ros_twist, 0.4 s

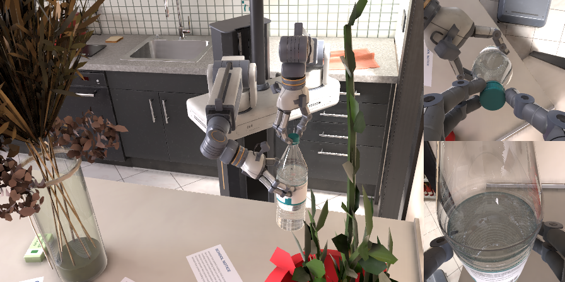R 525 -256 165, 53 69 -49, 79 -61 0, 77, tips 0 -49 146, 12 46 146, -12 46 147. L 527 -247 318, -1 1 -100, -7 100 1, 22, tips 0 20 145, 12 -18 146, -12 -21 147. Camera 1329 -844 918, -78 35 -52, 45 89 -9

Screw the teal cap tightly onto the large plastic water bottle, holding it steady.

right_twist: {linear: {x: 0.000, y: 0.000, z: 0.000}, angular: {x: 0.00, y: 0.00, z: 0.00}}
right_gripper: {position: 0.063}
right_thumb: {thumb_x: 0.000, thumb_y: 0.000, thumb_z: 0.000}
right_index: {index_x: 0.000, index_y: 0.000, index_z: 0.000}
right_middle: {middle_x: 0.000, middle_y: 0.000, middle_z: 0.000}
left_twist: {linear: {x: 0.003, y: 0.003, z: -0.001}, angular: {x: -0.01, y: 0.01, z: -1.58}}
left_gripper: {position: 0.006}
left_thumb: {thumb_x: 0.000, thumb_y: -0.005, thumb_z: -0.001}
left_index: {index_x: 0.000, index_y: 0.008, index_z: -0.004}
left_middle: {middle_x: 0.000, middle_y: 0.009, middle_z: -0.004}
